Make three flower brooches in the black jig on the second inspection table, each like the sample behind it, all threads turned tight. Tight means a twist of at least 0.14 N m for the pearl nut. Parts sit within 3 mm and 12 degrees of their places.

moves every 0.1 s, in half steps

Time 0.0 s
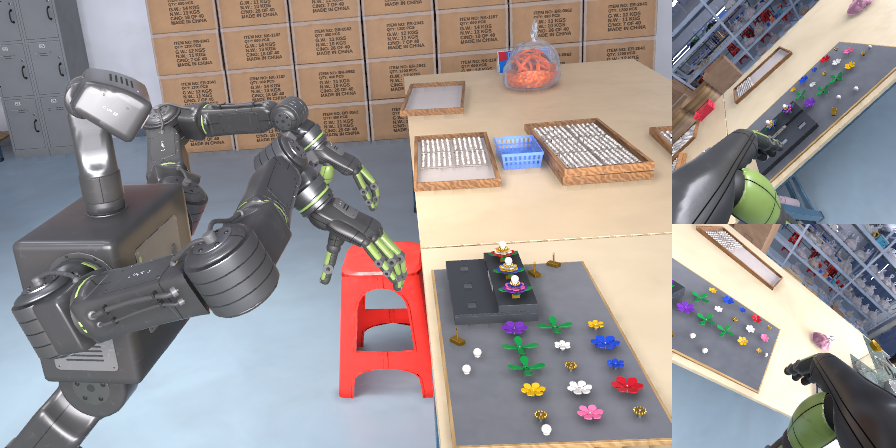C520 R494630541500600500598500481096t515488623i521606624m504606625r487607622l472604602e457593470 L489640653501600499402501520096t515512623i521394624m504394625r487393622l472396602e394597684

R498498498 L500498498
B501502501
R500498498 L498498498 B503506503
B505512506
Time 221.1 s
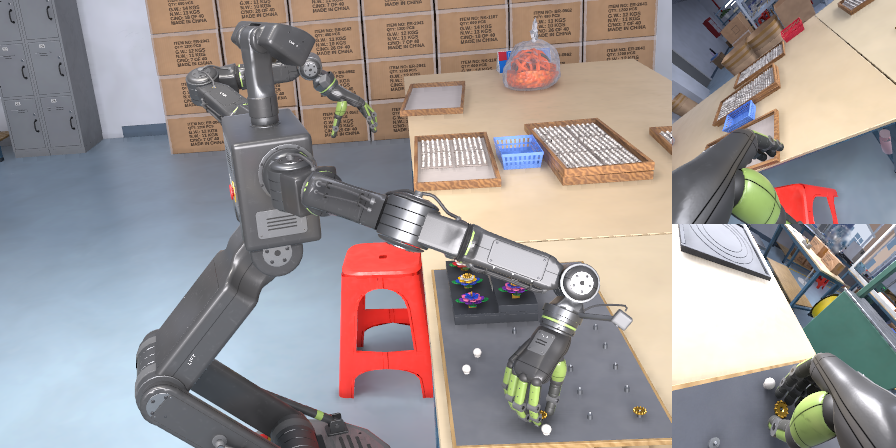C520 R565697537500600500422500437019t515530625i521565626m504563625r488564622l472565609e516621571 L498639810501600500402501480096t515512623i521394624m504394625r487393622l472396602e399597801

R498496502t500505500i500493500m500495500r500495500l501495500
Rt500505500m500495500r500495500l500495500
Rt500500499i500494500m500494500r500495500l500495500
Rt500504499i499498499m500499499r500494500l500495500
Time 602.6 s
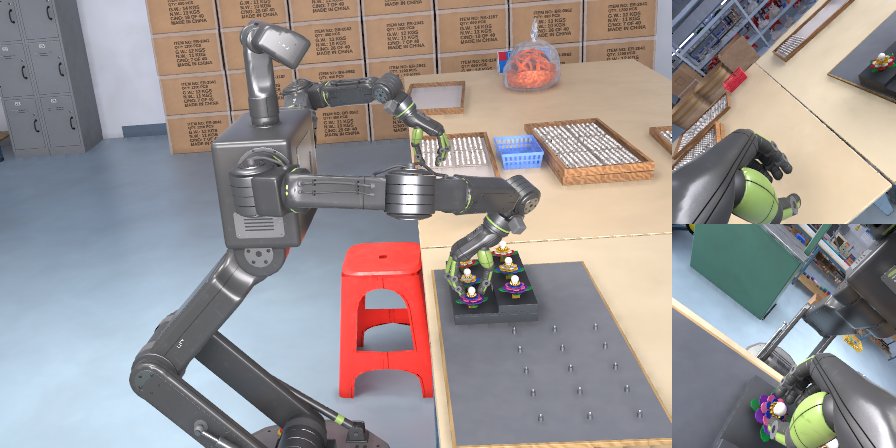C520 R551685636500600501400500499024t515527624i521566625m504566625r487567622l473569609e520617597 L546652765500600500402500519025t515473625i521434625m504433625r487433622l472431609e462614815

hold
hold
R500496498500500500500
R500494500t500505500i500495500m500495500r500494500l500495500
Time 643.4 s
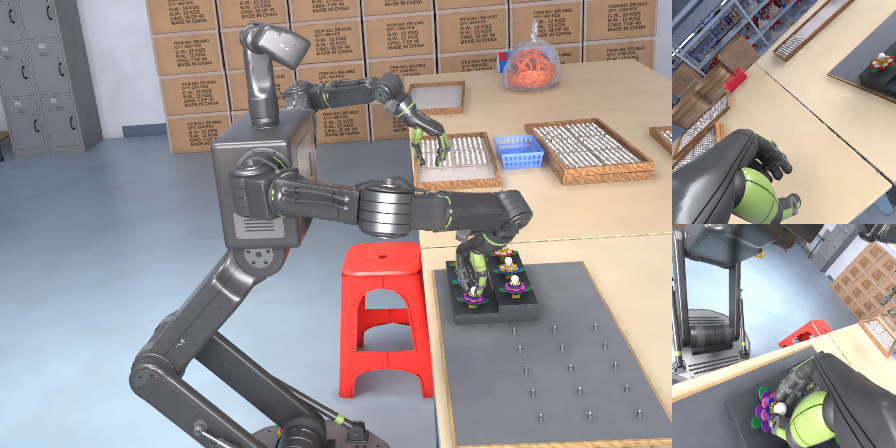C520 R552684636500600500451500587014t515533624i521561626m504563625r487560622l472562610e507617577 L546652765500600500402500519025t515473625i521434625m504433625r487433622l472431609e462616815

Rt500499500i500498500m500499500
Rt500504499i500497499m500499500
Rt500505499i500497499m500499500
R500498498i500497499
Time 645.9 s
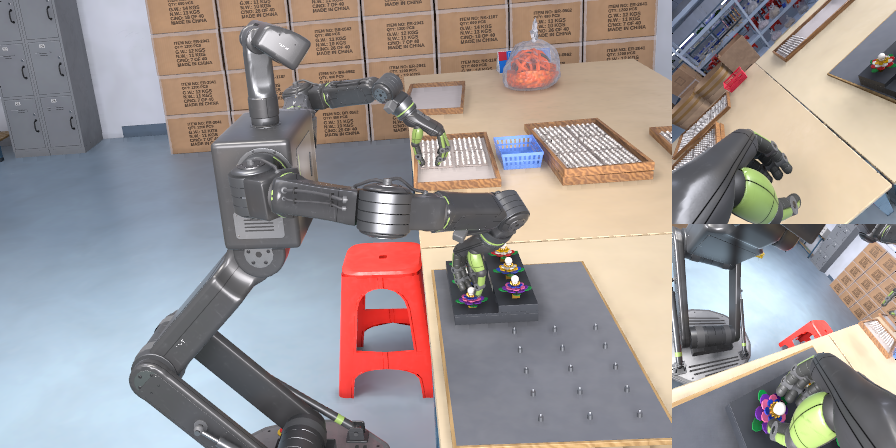C520 R551684636500600500451500587028t515526624i521568625m504568625r487569622l472571610e507617576 L546652765500600500402500519025t515473625i521434625m504433625r487433622l472431609e462616815

R498480498
R497476496t500494500i500505500m500506500r500505500l500505500
R493464493500502500500t500483500i500516500m500514500r501512500l501513500
R488450486m500515500r501512500
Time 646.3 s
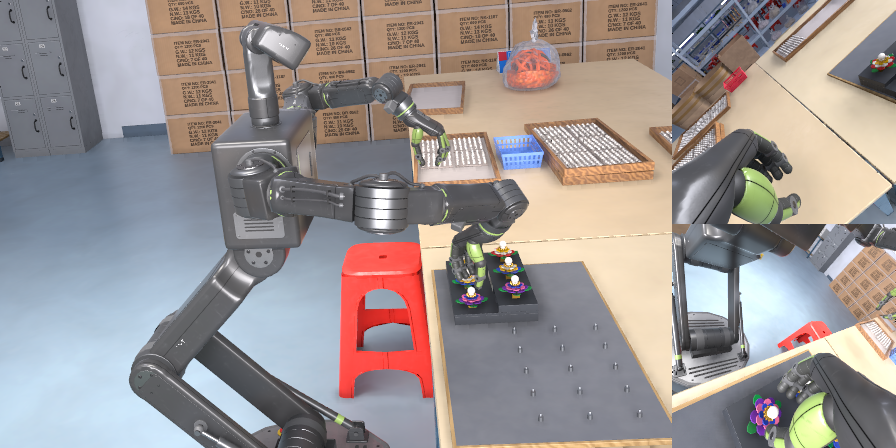C520 R550677635500600500452500588047t515516625i521578625m504578626r488577622l473581610e506614575 L546652765500600500402500519025t515473625i521434625m504433625r487433622l472431609e462616815

R482440472r500511500
R474434463l500505499
R472434462
R472436464
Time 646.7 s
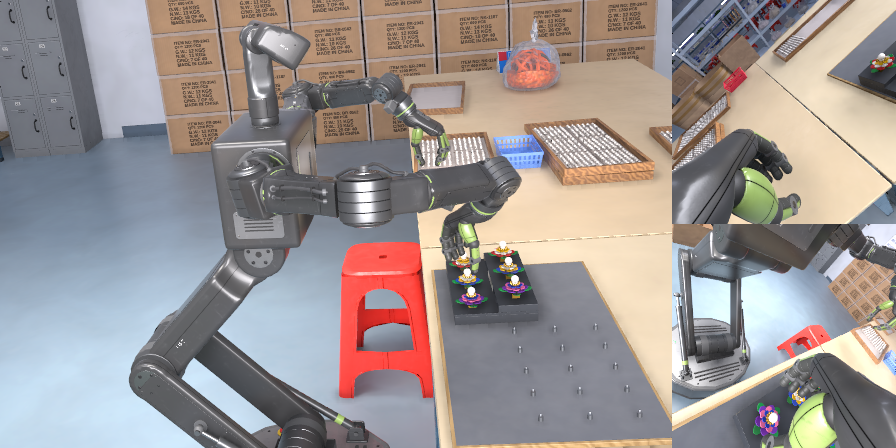C520 R545663628501600500452500588060t515509624i521584625m504584625r487585622l473587609e499608569 L546652764500600500402500519025t515473625i521434625m504433625r487433622l472431609e462616815

R477448469
R485464478
R492482489
R497494496
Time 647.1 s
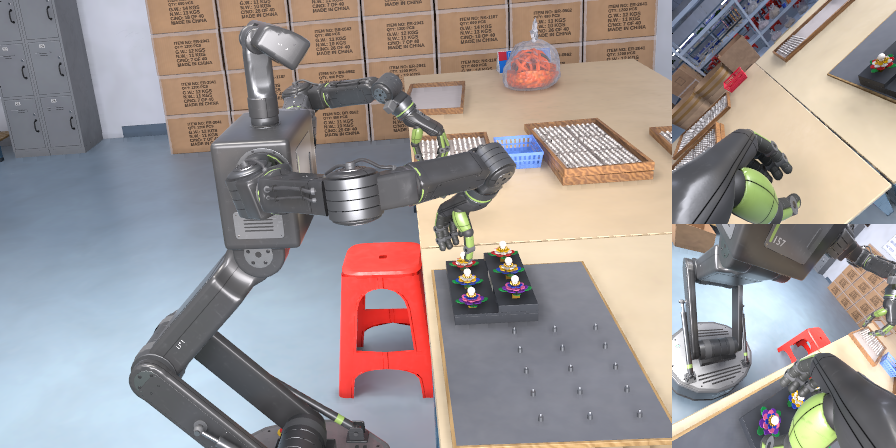C520 R543657624500600500452500588061t515509624i521584625m504584625r487585622l473587609e494605566 L546652764500600500402500519025t515473625i521434625m504433625r487433622l472431609e462616815

hold
hold
hold
hold
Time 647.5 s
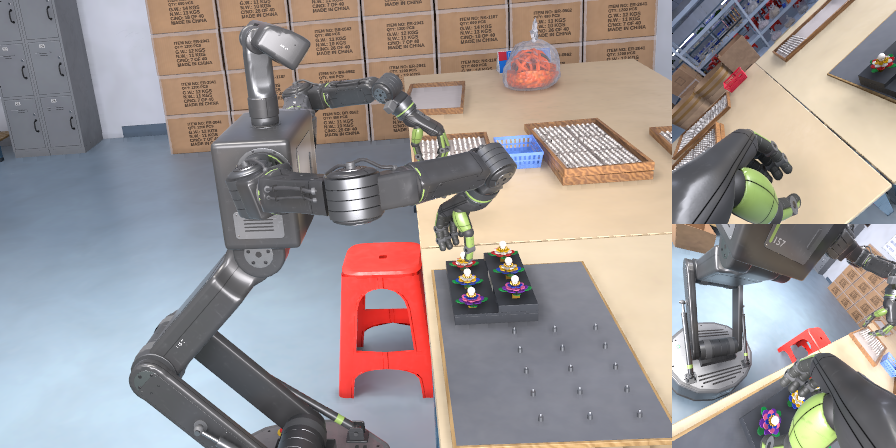C520 R543657624500600500452500588061t515509624i521584625m504584625r487585622l473587609e494605566 L546652764500600500402500519025t515473625i521434625m504433625r487433622l472431609e462616815

hold
hold
hold
hold
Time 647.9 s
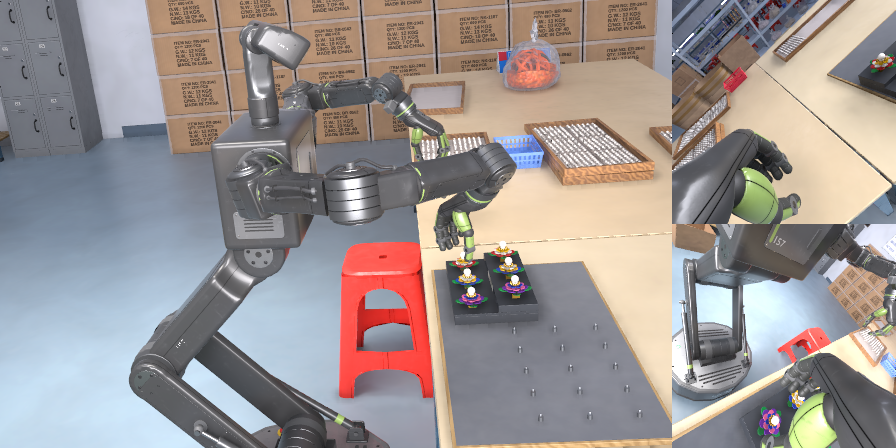C520 R543657624500600500452500588061t515509624i521584625m504584625r487585622l473587609e494605566 L546652764500600500402500519025t515473625i521434625m504433625r487433622l472431609e462616815

done
